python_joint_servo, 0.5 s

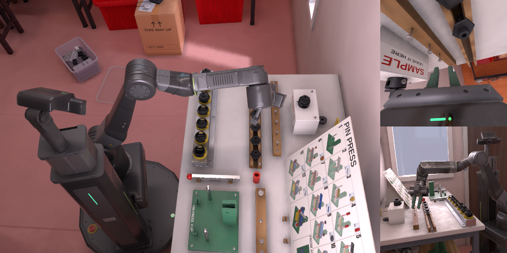R joints 97 40 46 38 73 115, 56 -687 83, 55 -41 -73, 60 80 0, 22. Torso joints 177. Base. Camera -758 -384 1155, 57 1 -82, -13 -99 -11
arm.servo_j([1.693, 0.704, 0.810, 0.668, 1.270, 2.004])
arm.gripper.move(0.022)
torso.move(0.177)
base.move(0.000, 0.000, 0.000)

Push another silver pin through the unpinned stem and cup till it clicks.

arm.servo_j([1.702, 0.721, 0.822, 0.702, 1.225, 1.988])
